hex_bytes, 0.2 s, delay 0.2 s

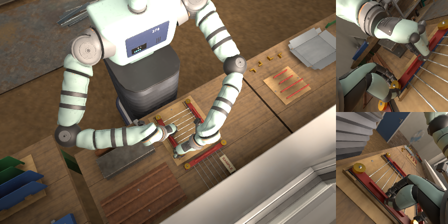R 6 969 347, 1 100 1, 86 -1 52, 1, tips 13 31 104, 20 44 106, 4 44 105. L 57 967 261, 0 100 0, 91 1 42, 15, tips 12 -25 104, 19 -54 105, 3 -53 105. Base. Camera 1001, 0 90 43, 100 0 0

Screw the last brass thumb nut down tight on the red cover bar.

800800800800800800FFF800800800800800800800800800800800800801807A5AFF7800800800800800800800800800800800800
